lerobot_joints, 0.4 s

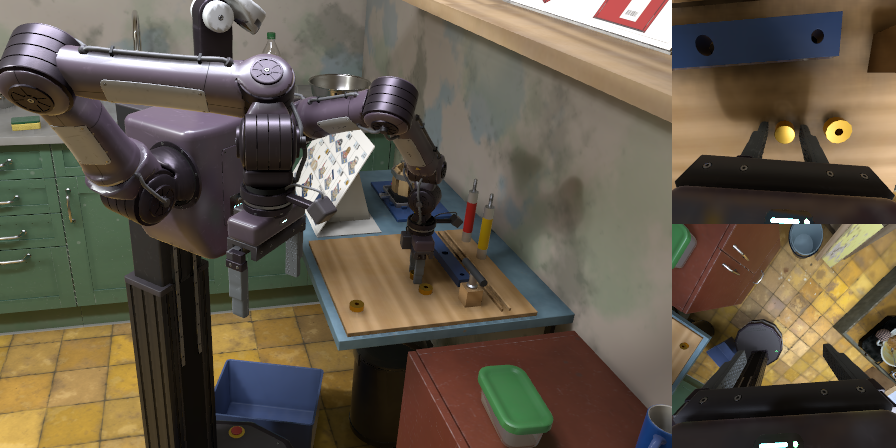R joints -5 143 24 108 -81 54 128, 405 -314 368, 0 0 -100, 0 -100 0, 110. L joints 115 -15 134 120 47 4 28, 359 372 24, 0 0 -100, 58 -82 0, 44. Torso joints 751. Base. Camera 836 -905 842, -43 78 -46, 86 51 5
{"right_j1.pos": -5.4, "right_j2.pos": 143.1, "right_j3.pos": 24.4, "right_j4.pos": 108.1, "right_j5.pos": -80.6, "right_j6.pos": 53.8, "right_j7.pos": 127.8, "right_grip.pos": 100, "left_j1.pos": 114.7, "left_j2.pos": -15.1, "left_j3.pos": 134.1, "left_j4.pos": 120.2, "left_j5.pos": 46.9, "left_j6.pos": 3.7, "left_j7.pos": 28.1, "left_grip.pos": 40, "t1.pos": 751.0, "forward.pos": 0.0, "left.pos": 0.0, "turn_left.pos": 0.0}

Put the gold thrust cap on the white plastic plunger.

{"right_j1.pos": -5.5, "right_j2.pos": 143.2, "right_j3.pos": 24.4, "right_j4.pos": 108.0, "right_j5.pos": -80.6, "right_j6.pos": 53.8, "right_j7.pos": 127.8, "right_grip.pos": 100, "left_j1.pos": 114.5, "left_j2.pos": -15.0, "left_j3.pos": 134.2, "left_j4.pos": 120.1, "left_j5.pos": 46.7, "left_j6.pos": 3.6, "left_j7.pos": 28.2, "left_grip.pos": 14, "t1.pos": 750.8, "forward.pos": 0.0, "left.pos": 0.1, "turn_left.pos": 0.0}
